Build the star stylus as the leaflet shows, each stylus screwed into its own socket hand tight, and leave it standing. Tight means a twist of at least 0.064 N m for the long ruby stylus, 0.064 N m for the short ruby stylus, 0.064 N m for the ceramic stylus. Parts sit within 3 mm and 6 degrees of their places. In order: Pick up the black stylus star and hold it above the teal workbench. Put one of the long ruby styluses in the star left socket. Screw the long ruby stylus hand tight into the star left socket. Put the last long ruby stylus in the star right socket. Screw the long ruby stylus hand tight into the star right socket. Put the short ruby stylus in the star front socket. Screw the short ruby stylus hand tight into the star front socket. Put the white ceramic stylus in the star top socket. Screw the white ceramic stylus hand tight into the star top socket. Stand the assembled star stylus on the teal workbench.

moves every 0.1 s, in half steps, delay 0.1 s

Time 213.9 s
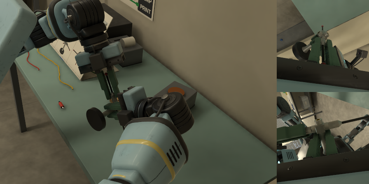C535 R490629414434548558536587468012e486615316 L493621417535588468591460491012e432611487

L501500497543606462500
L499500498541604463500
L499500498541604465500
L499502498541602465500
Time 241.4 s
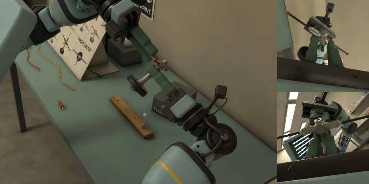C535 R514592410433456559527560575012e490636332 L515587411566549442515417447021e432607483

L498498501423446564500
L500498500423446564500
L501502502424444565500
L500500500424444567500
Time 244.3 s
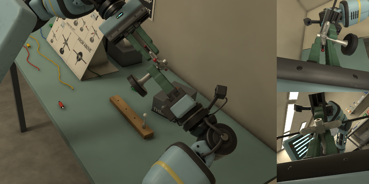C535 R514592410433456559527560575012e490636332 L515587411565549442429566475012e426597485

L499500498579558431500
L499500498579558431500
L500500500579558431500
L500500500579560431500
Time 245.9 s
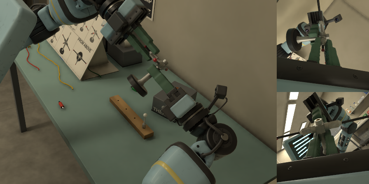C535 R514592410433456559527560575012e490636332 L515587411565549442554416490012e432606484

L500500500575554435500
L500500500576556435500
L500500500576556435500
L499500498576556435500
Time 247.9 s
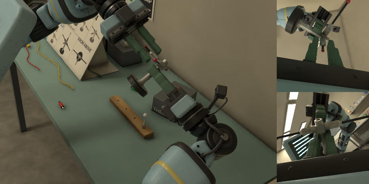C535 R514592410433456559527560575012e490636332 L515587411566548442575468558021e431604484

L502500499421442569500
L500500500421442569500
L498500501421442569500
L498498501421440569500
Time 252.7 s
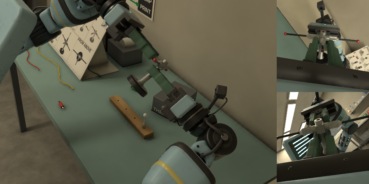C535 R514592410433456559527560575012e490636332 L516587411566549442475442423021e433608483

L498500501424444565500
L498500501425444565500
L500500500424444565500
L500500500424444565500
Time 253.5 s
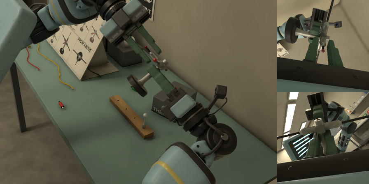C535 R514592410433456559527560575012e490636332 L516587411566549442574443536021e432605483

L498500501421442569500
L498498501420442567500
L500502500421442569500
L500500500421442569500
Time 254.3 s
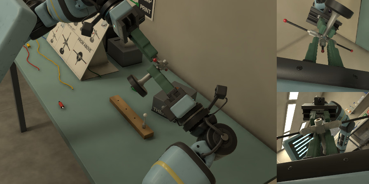C535 R514592410433456559527560575012e490636332 L516587411565548442498578563021e429602484

L498500501421440569500
L498498501421440569500
L500500500423442568500
L501500502420442567500
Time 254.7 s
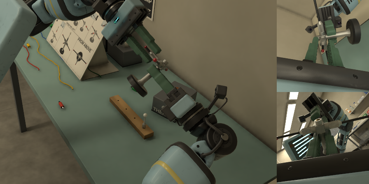C535 R513592410433456559527560575012e490636332 L516587411566549442435575489021e427598485

L500500500420444567500
L500500500457470538488
L499500498520514485500
L499500498563546445500
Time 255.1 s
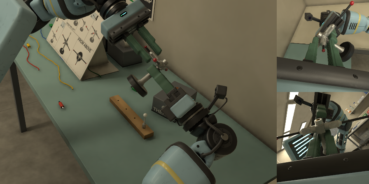C535 R514592410433456559527560575012e490636332 L516587411566548442425535444018e426597485

L500500500577556432500
L500500500579558431500
L500500500579558431500
L500500500579558431500
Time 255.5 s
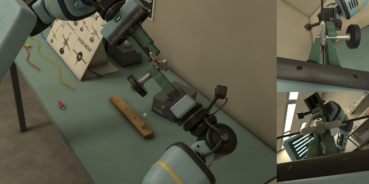C535 R514592410433456559527560575012e490636332 L516587411566548442442582502012e428600485

L500500500580558433500
L500500500582558432500
L500500500579558431500
L500500500579558431500
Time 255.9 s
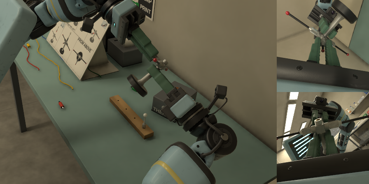C535 R514592410433456559527560575012e490636332 L516587411565549442501575566012e429602484

L500500500579558431500
L499500498579558431500
L500500500579558431500
L500500500581558430500
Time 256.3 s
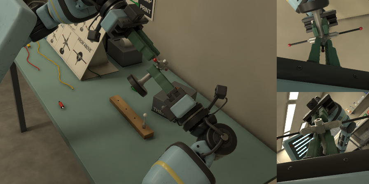C535 R514592410433456559527560575012e490636332 L516587411566548442560513579012e431604484

L500500500581558430500
L500500500580558433500
L500500500578558434500
L500500500576556435500
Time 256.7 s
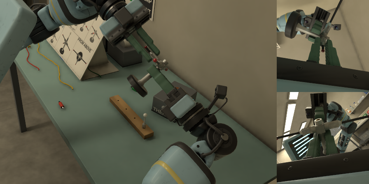C535 R514592410433456559527560575012e490636332 L516587411566549442571434525013e432606483

L500500500576556435500
L500498500575554435500
L500500500576556435500
L500500500576556435500
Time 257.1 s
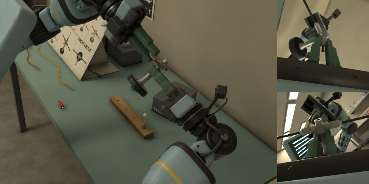C535 R514592410433456559528560575012e490636332 L516587411566548442534413466013e433607483

L499500498576556435500
L499500498576556435500
L500500500576556435500
L500500500565548444514
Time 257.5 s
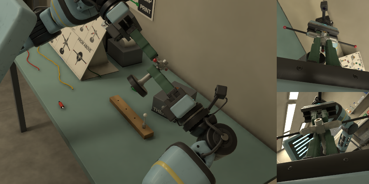C535 R514592410433456559527560575012e490636332 L516587411566548442472445422013e433608483

L500500500513508490508e494494502
L497500499456466539500
L498498501426446562500
L500500500421442569500
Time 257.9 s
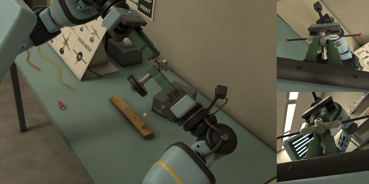C535 R514592410433456559527560575012e490636332 L516587411566548442461456419021e433607483

L501500502421442569500
L500500500427446564479
L500500500452466540500
L500500500482488514500
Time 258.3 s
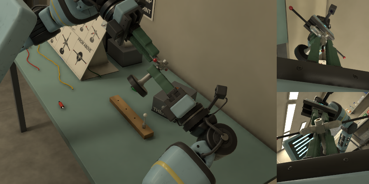C535 R514592410433456559527560575012e490636332 L516587411566549442525414455013e432606483

L500500500
L500498500507504495500
L499500498533524471500
L500500500561546445500
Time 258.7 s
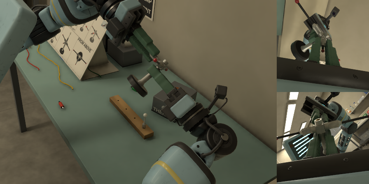C535 R514592410433456559527560575012e490636332 L516587411565549442531413462012e432607483

L500500500576556435500
L500500500579558431500
L499500498581558430500
L500500500575554435500
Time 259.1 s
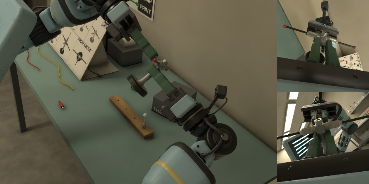C535 R514592410433456559528560575012e490636332 L516587411566548442474442423012e433608483

L500500500548534460500
L500500500518514486500
hold
hold
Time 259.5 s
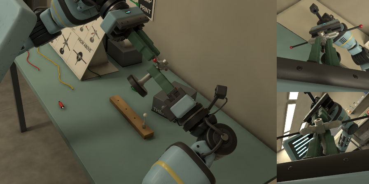C535 R514592410433456559528560575012e490636332 L516587411565548442441485421012e433608483

hold
hold
L500500500500500500518
hold
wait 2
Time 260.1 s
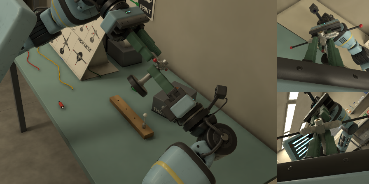C535 R514592410433456559527560575012e490636332 L516587411565548442441485421030e433608483

L493496505
L484490513
L470480526500498500500
L456470540499498503500
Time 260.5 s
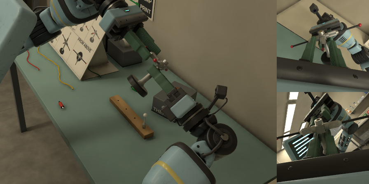C535 R514592410433456559527560575012e490636332 L514586412565549442441485421030e433608484

L456478549494492511500
L469504555486482528500
R496504502501502497500 L490538552478470546500
R493514503501504491500 L508566549473458559500e493500509
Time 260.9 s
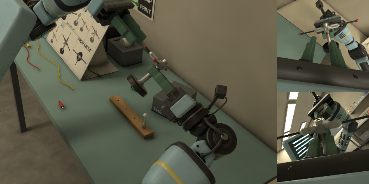C535 R513592410433456559527560575012e490636332 L506583422565552444449475418030e427606491

R487532506500506480500 L518582547471450565500e501500502
R476550510498510466500 L521584548471444565500
R469564513499512457500 L519586549475440563500
R466570512502512454500 L519584549478436561500
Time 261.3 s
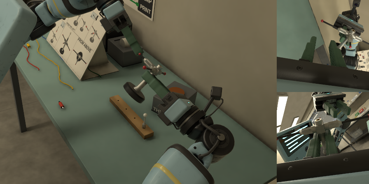C535 R510599411430467563540555574012e491637329 L509599433554569453499444417030e427607492

R466572512501510452500 L519584549480432559500
R468572512500506450500 L518582547482430555500
R468574512499504448500 L517582549487426551500
R469574513500502450500e499494477 L517582549491424550500
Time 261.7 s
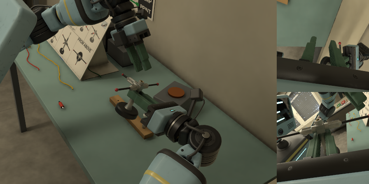C535 R503614414427492568562535570012e490639323 L513617443540585465561447441030e430609490

R470570511501500452500 L516586548494422546500
R472566510499498452500 L514588544497420543500
R477554508501498461500 L512590538501418539500
R483538505501498471500 L509598535505418537500
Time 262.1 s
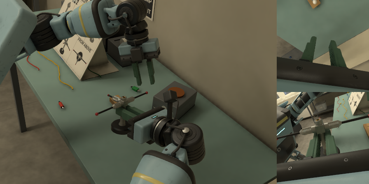C535 R496632417430522568571506570012e490639317 L517638454522596481597478499030e436614482

R492522501500498485500 L507600532510418533500
L506596530512420528500
L506580524511434521500
L503556518510452513500
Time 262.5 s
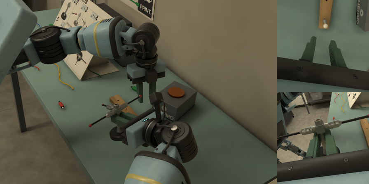C535 R495636417432528568570499571012e490639317 L519657460507600494587497549030e441620476

L502530510508472508500
hold
L500502500
R498500501 L500500500
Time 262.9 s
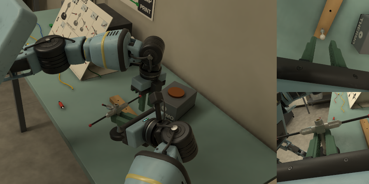C535 R495636417432528568570499571012e490639317 L519665463500600500573500568030e444624470

hold
L499506498
L499514498
L502530499
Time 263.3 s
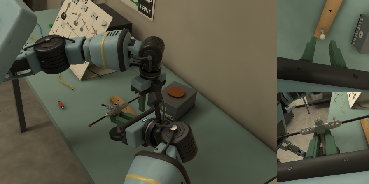C535 R494636417432528568570499571012e490639317 L519666463500600500573500568030e443624471

L501550497
L501562497
L500562500
L500554500
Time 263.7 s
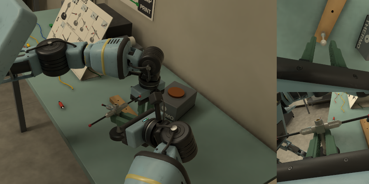C535 R494636417432528568570499571012e490639317 L519675462500600500573500568030e443629473

L499542498
L500528500
L500518500
L500508500
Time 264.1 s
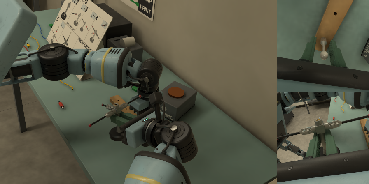C535 R494636417432528568570499571012e490639317 L519685462500600500573500568030e443633475

hold
L500500500
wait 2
L499500503500500500489
L500500504500500500478
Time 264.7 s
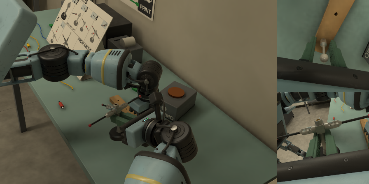C535 R494636417432528568570499571012e490639317 L519686462500600500573500568030e443634475

hold
hold
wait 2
L500494500500500500504
L500482500
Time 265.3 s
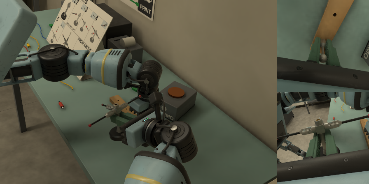C535 R494636417432528568570499571012e490639317 L519686463500600500573500568013e443634475

L500456500
L499432498500498500500
L494410492499486498500
L490398482497472499500
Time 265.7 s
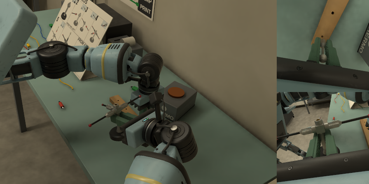C535 R494636417432528568570499571012e490639317 L519677463500600500573500569013e443630474

L484396474495452498500
L480398463494434496500e485440500
L476398460494426496500
L474398459492424497500
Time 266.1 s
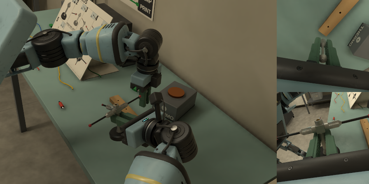C535 R494636417432528568570499571012e490639317 L516655457502600497546501589013e441618473

L475400456490424498500
L474400455490422498500
L469408448488416498500
L464420441487412499500
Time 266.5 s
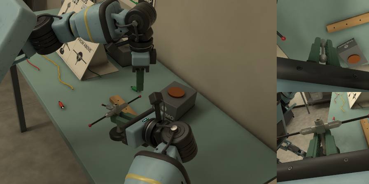C535 R494636417432528568570499571012e490639317 L511633448507600494490507599013e438606471

L462436438486412502500e474456496
L460450432484412503500e474458500
L457458431482410503500e475462502
L457460429480410504500
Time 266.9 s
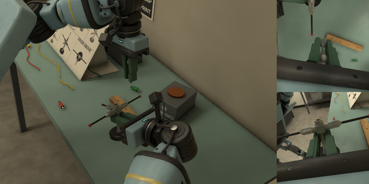C535 R494636417432528568570499571012e490638317 L503619435511599490432515572013e433596470

L460468432480414504500
L468484442483422505500
L482506458485436504500
L497530473489454505500
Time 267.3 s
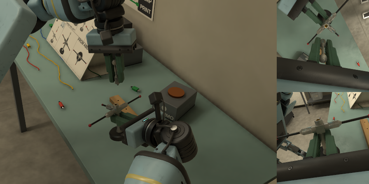C535 R494636417432528568570499571012e490639317 L494612420516598486403518515013e428590470

L505540487493470503500
L506534493494480502500
L504520498496488502500
L502510499
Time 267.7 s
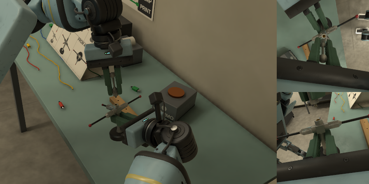C535 R494636417432528568570499571012e490639317 L494619416517597484402516489013e428591472

hold
hold
hold
L497504497497500497500
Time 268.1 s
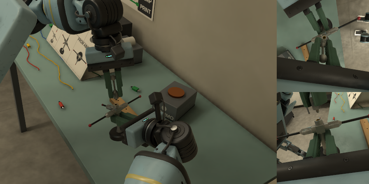C535 R494636417432528568570499571012e490639317 L494620416517597484402515486013e428591472

L496508495
L498510496
L501508497
L502506499
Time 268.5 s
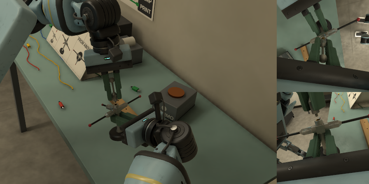C535 R494636417432528568570499571012e490639317 L494622416518597482402516486013e428592474

L500502500
hold
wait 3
L500504500497500499500
L500508500
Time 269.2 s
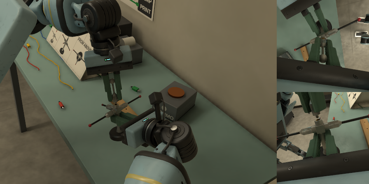C535 R494636417432528568570499571012e490639317 L494622416518597482402516486013e428592474

L500510500
L501510497499494503500
L501506497492460508500
L502504499488438512500
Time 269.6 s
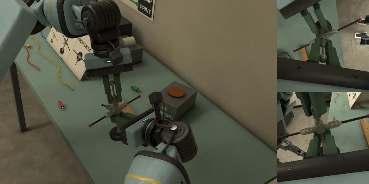C535 R494636417432528567570499571012e490639317 L494624415519596481402516484013e428593475

L500502500498494501500
R500496500 L500502500514570487500
L499502498522608480500
L499502498524616479500
